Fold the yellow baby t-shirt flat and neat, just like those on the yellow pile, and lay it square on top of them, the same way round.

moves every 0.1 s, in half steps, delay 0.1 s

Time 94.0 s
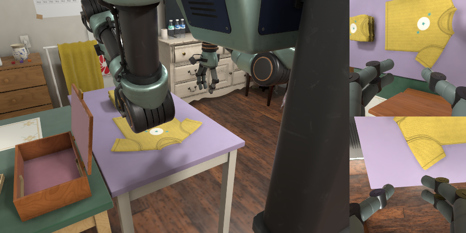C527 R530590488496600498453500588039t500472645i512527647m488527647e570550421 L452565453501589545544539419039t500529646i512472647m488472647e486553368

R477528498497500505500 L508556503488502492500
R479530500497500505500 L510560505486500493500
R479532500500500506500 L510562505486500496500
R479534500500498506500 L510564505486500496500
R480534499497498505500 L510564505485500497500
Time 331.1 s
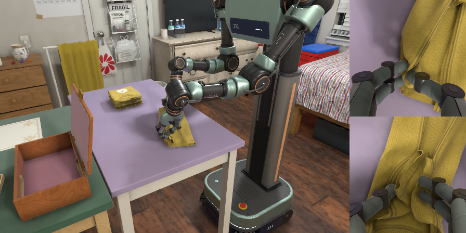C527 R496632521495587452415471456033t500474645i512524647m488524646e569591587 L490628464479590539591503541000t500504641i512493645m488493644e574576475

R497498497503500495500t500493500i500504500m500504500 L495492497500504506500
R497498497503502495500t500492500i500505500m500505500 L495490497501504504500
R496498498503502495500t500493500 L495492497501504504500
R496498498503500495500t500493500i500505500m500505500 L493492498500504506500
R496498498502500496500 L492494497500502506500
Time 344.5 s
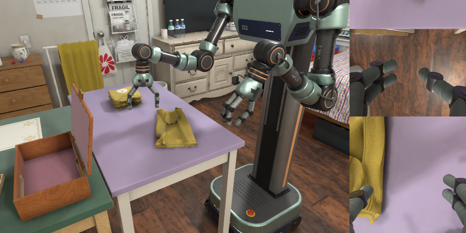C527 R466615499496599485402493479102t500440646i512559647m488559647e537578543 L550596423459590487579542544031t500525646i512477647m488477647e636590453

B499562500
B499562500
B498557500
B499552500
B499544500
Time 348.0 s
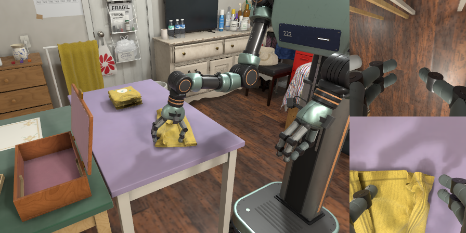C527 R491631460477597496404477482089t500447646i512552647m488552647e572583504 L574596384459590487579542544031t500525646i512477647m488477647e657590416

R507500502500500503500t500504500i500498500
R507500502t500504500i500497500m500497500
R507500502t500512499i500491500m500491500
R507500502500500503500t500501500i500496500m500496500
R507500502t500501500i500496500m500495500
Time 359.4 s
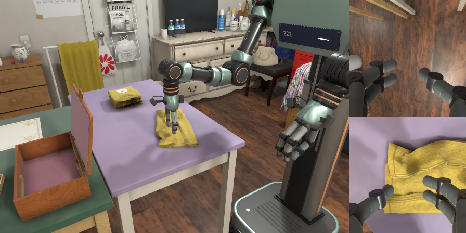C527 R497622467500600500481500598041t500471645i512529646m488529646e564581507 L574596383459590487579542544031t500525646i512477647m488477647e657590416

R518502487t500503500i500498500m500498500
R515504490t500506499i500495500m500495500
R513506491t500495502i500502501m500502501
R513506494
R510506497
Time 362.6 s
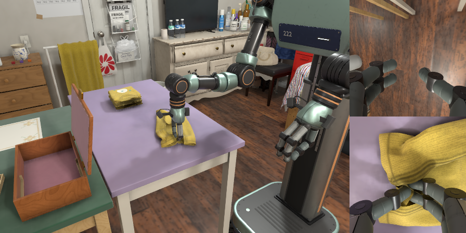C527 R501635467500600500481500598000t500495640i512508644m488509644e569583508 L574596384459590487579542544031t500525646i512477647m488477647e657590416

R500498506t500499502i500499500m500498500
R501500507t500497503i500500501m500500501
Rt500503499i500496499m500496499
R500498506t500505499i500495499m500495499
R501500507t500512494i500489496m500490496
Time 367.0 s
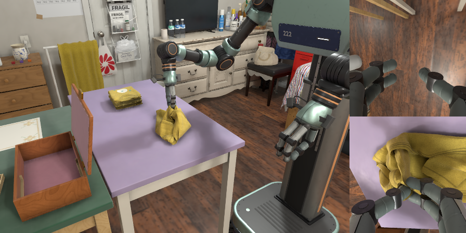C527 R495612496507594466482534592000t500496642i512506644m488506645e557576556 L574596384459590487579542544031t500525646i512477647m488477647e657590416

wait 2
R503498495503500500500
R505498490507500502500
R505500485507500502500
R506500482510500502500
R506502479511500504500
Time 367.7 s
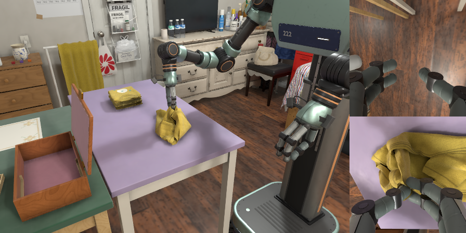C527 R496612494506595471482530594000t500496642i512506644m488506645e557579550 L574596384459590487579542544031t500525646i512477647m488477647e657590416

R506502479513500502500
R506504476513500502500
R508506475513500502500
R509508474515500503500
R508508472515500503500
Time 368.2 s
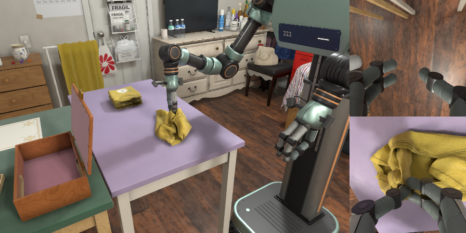C527 R497614488504598482481518597000t500496642i512506644m488506645e560583535 L574596384459590487579542544031t500525646i512477647m488477647e657590417

R508508472515500503500
R506510474514500504500
R506510474514500504500
R508510475511500504500
R509514477510500502500
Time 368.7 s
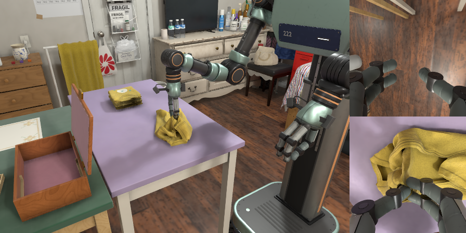C527 R499617480501600496481504598000t500496642i512506644m488506645e564584519 L574596384459590487579542544031t500525646i512477647m488477647e657590417

R506514479507500502500
R504514480507500502500
R504512483
R505510485504500502500
R504508489504500502500
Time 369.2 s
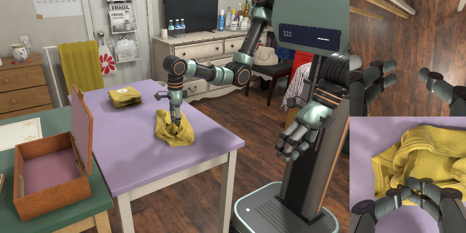C527 R500621475500600502481498598000t500496642i512506644m488506645e567583511 L574596384459590487579542544031t500525646i512477647m488477647e657590416

R503506495
hold
R501498502
hold
hold
hold
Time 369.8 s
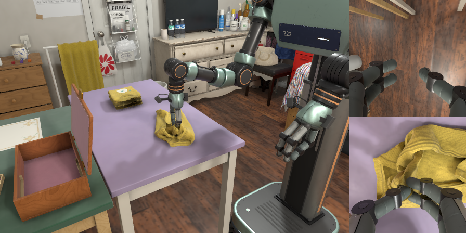C527 R500622473499600503481497598000t500496642i512506644m488506645e567583510 L574596384459590487579542544031t500525646i512477647m488477647e657590416

R502502499
R502506496
R503508492
R505510490
R505512490
R503512492
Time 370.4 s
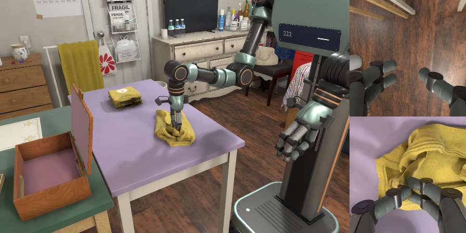C527 R500625472499600503481497598000t500496642i512506644m488506645e568583509 L574596383459590487579542544031t500525646i512477647m488477647e657590416

R503514492
R502514493497500500500
R503514495496500498500
R502514496494500500500
R503512497493500498500
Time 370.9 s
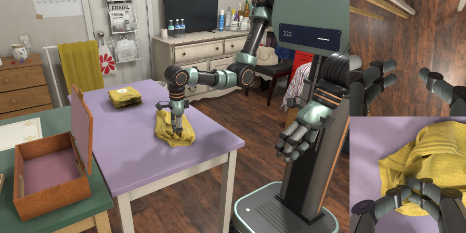C527 R501629469500600501481499598000t500496642i512506644m488506645e569583509 L574596384459590487579542544031t500525646i512477647m488477647e657590416

R502510499493500498500
R502510499494500500500
R502508499496500501500
R502506499496500501500
R501504502496500498500
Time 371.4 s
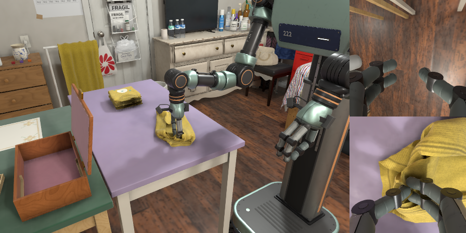C527 R501632468501600496481504598000t500496642i512506644m488506645e569584511 L574596384459590487579542544031t500525646i512477647m488477647e657590416

R501502502
hold
hold
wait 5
R502498499t500517491i500486494m500485493
R503498495498500501500t500507497i500494498m500493497
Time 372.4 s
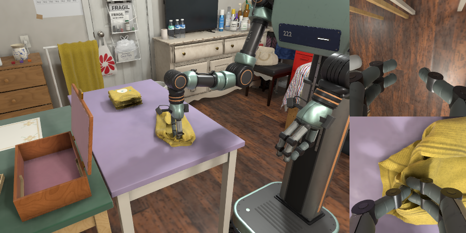C527 R501633468501600495481505598000t500496642i512506644m488506645e568584511 L574596384459590487579542544031t500525646i512477647m488477647e657590416

R503500495496500501500t500495502i500503501m500503501
R503500497493500498500t500489503i500508502m500507502
R502500499493500498500t500487503i500510502m500509502
R500500497t500491502m500507501
R502500496t500494500i500506500m500506500
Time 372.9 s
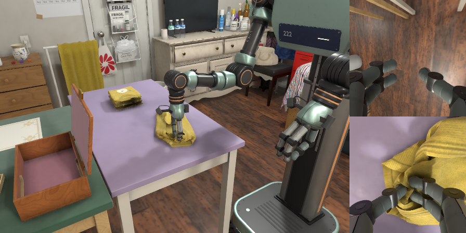C527 R501633467502600491481510598010t500485645i512513646m488513647e568584512 L574596384459590487579542544031t500525646i512477647m488477647e657590416

R503498495503500500500t500497500i500505500
R503498495504500502500t500496500i500507500m500504500
R503498495504500502500t500496500i500508500m500504500
R503498495504500502500t500496500i500508500m500505500
R502498496t500496500i500508500m500504500
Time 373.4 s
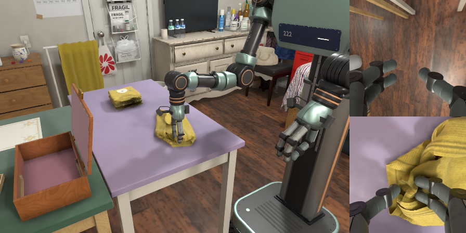C527 R502633465501600493481507598024t500479645i512521646m488519647e569584509 L574596383459590487579542544031t500525646i512477647m488477647e657590416

R502498496503500500500t500496500i500508500m500504500
R502500496503500500500t500495500i500508500m500505500
R502500496503500500500
R503498497t500495500i500506501m500505500
R503498497503500500500i500505501
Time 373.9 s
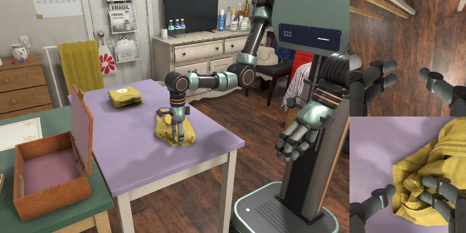C527 R502633464501600496481504598037t500473645i512530646m488525647e569583507 L574596383459590487579542544031t500525646i512477647m488477647e657590416

R502498496m500503500
R503494497i500502500
R503488500
R501484502i500498500
R501482502t500499500i500497500m500501500
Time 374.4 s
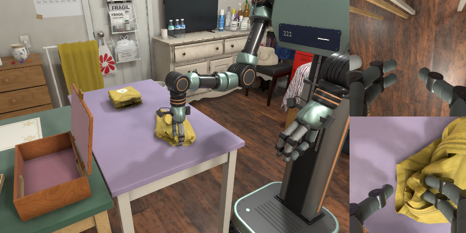C527 R502632463501600497481503598044t500470645i512534647m488529647e569583505 L574596383459590487579542544031t500525646i512477647m488477647e657590416

R501484502i500496500
R500484500
R500482500
R501482502500496500500
R500482503501486502500
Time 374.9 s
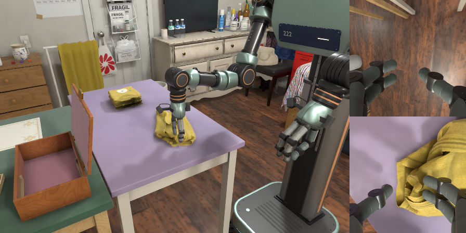C527 R502628463501600497481503598043t500469645i512530647m488529647e569582505 L574596383459590487579542544031t500525646i512477647m488477647e657590416

R498482501501478502500
R494480500500474500500
R494480500500472500500
R493480501501470502500
R492480499501472502500
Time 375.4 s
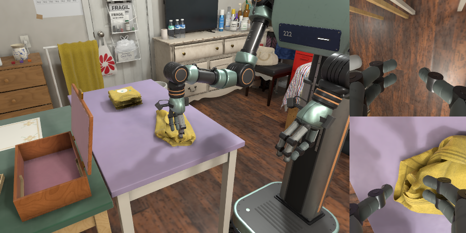C527 R501623463501600498459502591043t500469645i512530647m488529647e567581504 L574596383459590487579542544031t500525646i512477647m488477647e657590416

R490480501501472502500
R491482502503472500500
R494482502503472500500
R495484504500472500500
R497486505498470501500
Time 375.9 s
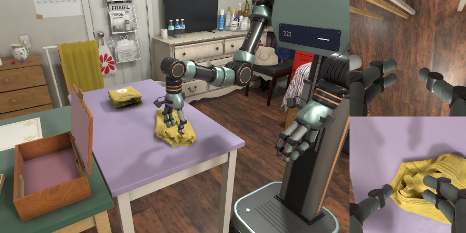C527 R498618463500600500436500577043t500469645i512530647m488529647e564579503 L574596383459590487579542544031t500525646i512477647m488477647e657590416

R498486507497470503500
R501486507497470503500
R501488507497470503500
R499488508494470502500
R499488508494470502500
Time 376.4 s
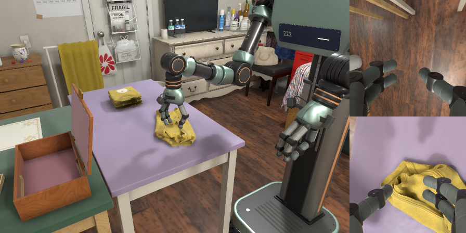C527 R497615464498600497417500555043t500469645i512530647m488529647e564580505 L574596384459590487579542544031t500525646i512477647m488477647e657590416

R499490508497470503500
R501490510497470503500
R502490509496470501500
R503492510496472501500
R502496509497482503500
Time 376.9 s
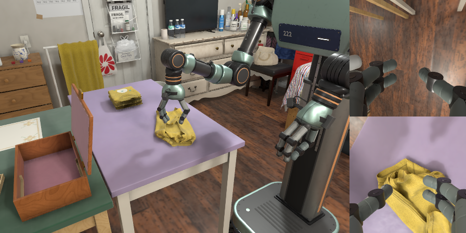C527 R497613466498600492404500529043t500469645i512530647m488529647e563581508 L574596384459590487579542544031t500525646i512477647m488477647e657590416

hold
hold
hold
R501498510502496499500t500498500i500501500m500502500
R500498521502494499500t500496500i500503500m500504500
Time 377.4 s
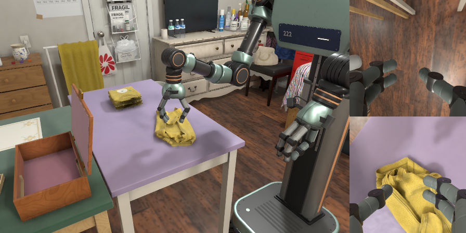C527 R497612468498600492403500523044t500469645i512530647m488530647e563581510 L574596383459590487579542544031t500525646i512477647m488477647e657590416

R499498527500492500500t500497500
R499500530500492500500t500497500i500504500m500504500
R499502533502490499500t500497500i500504500m500503500
R499504535503490500500t500496500i500504500m500504500
R499504538503488500500t500495500i500505500m500504500
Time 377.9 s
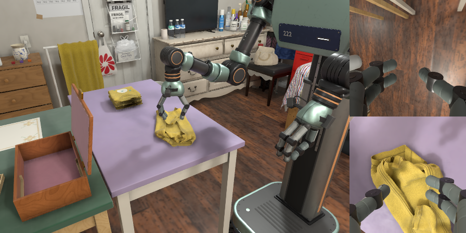C527 R497613476499600493401500515053t500464645i512535647m488535647e562583517 L574596384459590487579542544031t500525646i512477647m488477647e657590416

R497504539503486500500m500504500
R499506538501486502500t500495500i500505500m500505500
R499510538502486499500
R499510538502486499500t500494500i500506500m500506500
R497510537503486500500t500496500i500504500m500504500
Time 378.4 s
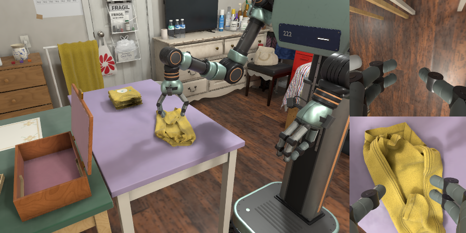C527 R496616486500600495400500502066t500458645i512541647m488541647e561583527 L574596384459590487579542544031t500525646i512477647m488477647e657590416

R497514537503484500500t500493500i500507500m500507500
R499514535503484500500t500497500i500504500m500504500
R497516534503486500500t500495500i500506500m500506500
R496522532503490500500t500496500
R498526531503492500500t500496500i500504500m500504500
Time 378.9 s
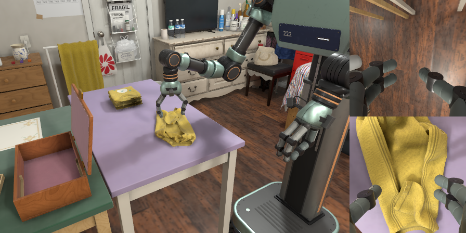C527 R494621495501600497401500489080t500451645i512548647m488548647e561583535 L574596384459590487579542544031t500525646i512477647m488477647e657590416

R498526528503492500500t500496500i500503500m500503500
R499528520503492500500i500503500m500503500
R499526514501492502500
R501522507501494502500
R503518503
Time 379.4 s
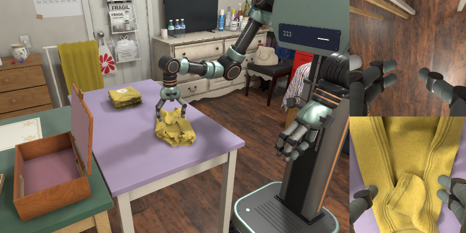C527 R494628500500600499402500481087t500448646i512551647m488551647e562583539 L574596384459590487579542544031t500525646i512477647m488477647e657590416

R503516500
R500512500
R501510502
R503510500
R503508500
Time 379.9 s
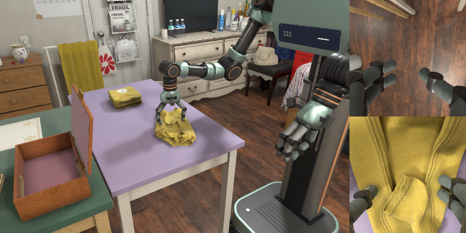C527 R494632501500600500402500481087t500447646i512552647m488552647e563584538 L574596384459590487579542544031t500525646i512477647m488477647e657590416

R502506499
hold
hold
R501498502
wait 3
R503498500500504500500
R503498500500508500500
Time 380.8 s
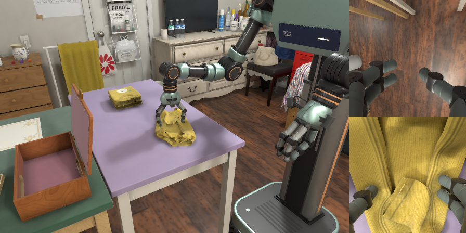C527 R494633500500600500402500482087t500447646i512552647m488552647e563584538 L574596384459590487579542544031t500525646i512477647m488477647e657590416

R503498503500510500500
R503498503500510500500
R503498503501512502500
R503498500501514502500
R503498500500516500500
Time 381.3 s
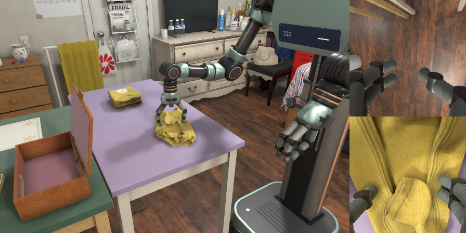C527 R494633501500600500400500492087t500447646i512552647m488552647e564584538 L574596384459590487579542544031t500525646i512477647m488477647e657590416

R503498503500518500500
R503498503500518500500
R503498503500518500500
R503496503500520500500
R503498503500522500500
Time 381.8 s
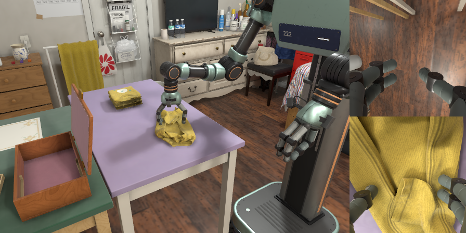C527 R494633501500600500400500509087t500447646i512552647m488552647e564584539 L574596384459590487579542544031t500525646i512477647m488477647e657590416

R503498503500520500500
R504498505500520500500
R504498505500522500500
R503498503500522500500
R503498503500520500500
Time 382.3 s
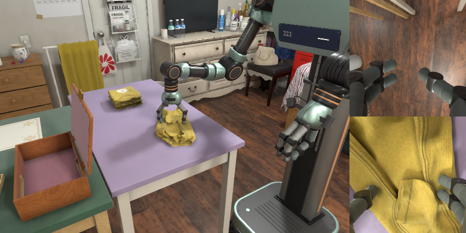C527 R495633502500600500404500529087t500447646i512552647m488552647e564584540 L574596384459590487579542544031t500525646i512477647m488477647e657590416

R503498503500520500500
R504498502500520500500
R504498502498520501500
R503500503498518501500
R503500503500516500500
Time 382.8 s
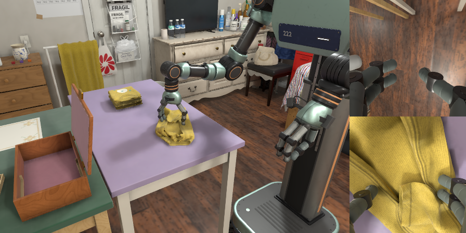C527 R495633503500600500412500547087t500447646i512552647m488552647e564584541 L574596384459590487579542544031t500525646i512477647m488477647e657590416

R504498502500516500500
R504498502500516500500
R503498503500514500500
R503498503500512500500
R504498502500510500500
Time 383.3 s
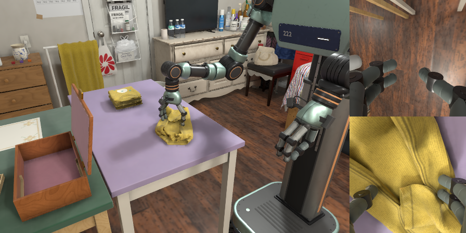C527 R495633503500600500419500559087t500447646i512552647m488552647e565584541 L574596384459590487579542544031t500525646i512477647m488477647e657590416

R503498500500508500500
R501498502500506500500
hold
hold
R502498499m500500499
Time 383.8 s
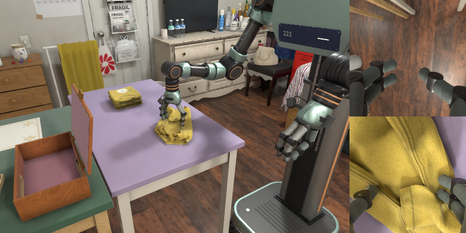C527 R495633503500600500422500563087t500447646i512552647m488552646e565584541 L574596384459590487579542544031t500525646i512477647m488477647e657590416

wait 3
R503498500501500502500m500500501
R503500500503500503500
R503502500503500503500
R503500500503500503500
R503500500503500503500
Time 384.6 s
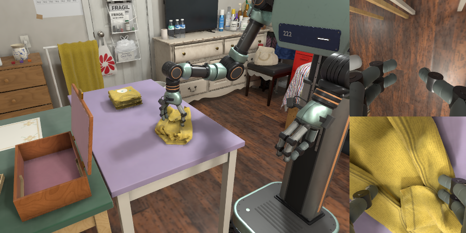C527 R496634503498600502422498563088t500447646i512552647m488552647e566585540 L574596384459590487579542544031t500525646i512477647m488477647e657590416

R503502500503500503500
R503500500501504502500
R500500500500506500500
R497500500500508500500
R497500500501510502500
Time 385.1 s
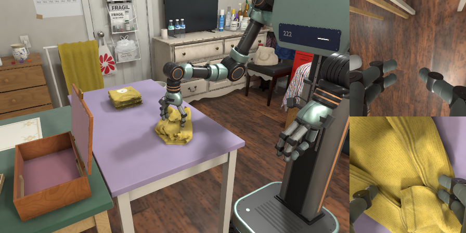C527 R495634503497600503424496565088t500447645i512552647m488552647e566585540 L574596384459590487579542544031t500525646i512477647m488477647e657590416

R499498498501512502500
R499498498500512500500
R497500500500514500500
R496500501498516501500
R497498500500516503500
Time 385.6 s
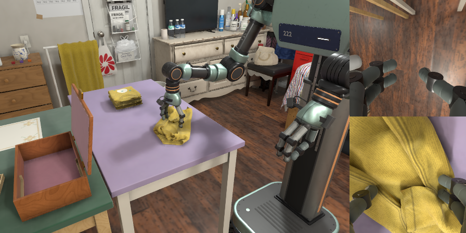C527 R494634503497600503433496574088t500447645i512552647m488552647e565585539 L574596384459590487579542544031t500525646i512477647m488477647e657590416

R497498500501516502500
R496500498500518500500
R496500498500518500500
R496498498500518500500
R496498498500518500500
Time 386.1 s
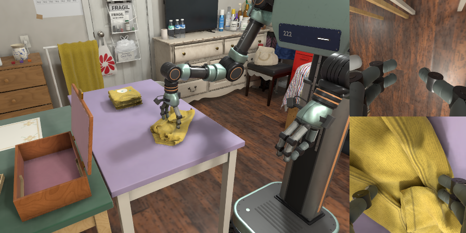C527 R493634502498600504445496584088t500447645i512552647m488552647e564584538 L574596384459590487579542544031t500525646i512477647m488477647e657590416

R496500498500518500500
R497500500501518502500
R497498500501518502500
R496498498500516500500
R496500498500516500500
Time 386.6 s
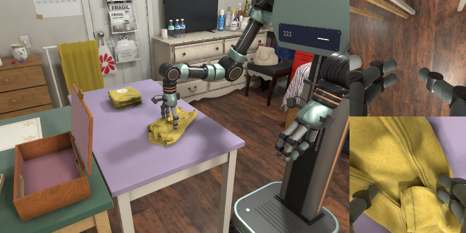C527 R492634502498600504460495592088t500447645i512552647m488552647e562584536 L574596384459590487579542544031t500525646i512477647m488477647e657590416

R497500500500516500500
R497498500500514500500
R497498500500512500500
R497500500501512502500
R497500500501510502500
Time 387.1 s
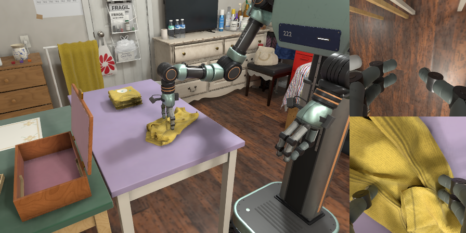C527 R491634502499600504473496596088t500447645i512552647m488552647e561583535 L574596384459590487579542544031t500525646i512477647m488477647e657590416

R498498501500510500500
R500500500500508500500
R500500500500504500500
hold
hold
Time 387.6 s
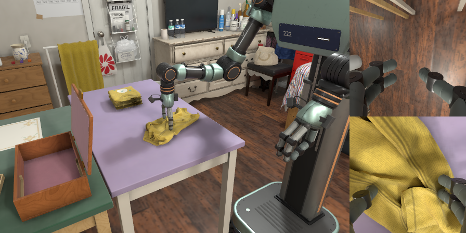C527 R490634501499600504479496598088t500447645i512552647m488552647e561583535 L574596384459590487579542544031t500525646i512477647m488477647e657590416

hold
R501494502 L489504494504490499500
R501490502 L475508487509478498500
R500488500 L469510485511474498500
R500484500 L469510485511474498500
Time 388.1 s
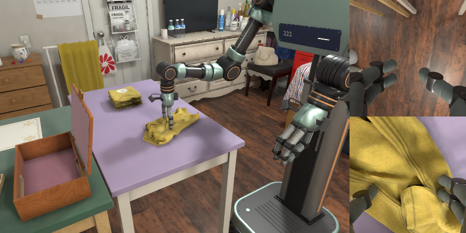C527 R490633501499600504479496598088t500447645i512552647m488552647e560583535 L570598381461591487573539556031t500525646i512477647m488477647e651590417

R503482500 L471510488511476498500
R503480500 L472508489511476498500
R503480500 L471508491511474498500
R500478500 L468510491511474498500
R502478499497498500500t500504500i500497500m500497500 L468510491511476498500
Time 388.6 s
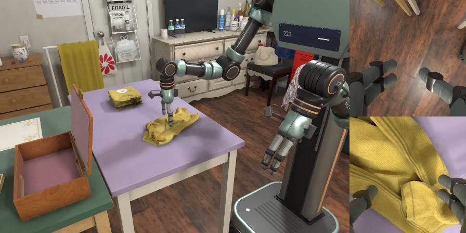C527 R490628501499600504479496598088t500447645i512552647m488552647e560583536 L561601378467594489558530576031t500525646i512477647m488477647e639589417

R502476493496494501500t500503500 L469508492511476498500
R501472483493492501500t500506500i500496500m500497500 L471506494511474498500
R499470472490492501500t500513500i500490500m500490500 L472508495511474498500
R499470459490490501500t500499500i500499500m500499500 L472508495511474498500
R498470446489490499500t500506500i500493500m500493500 L470508496511476498500
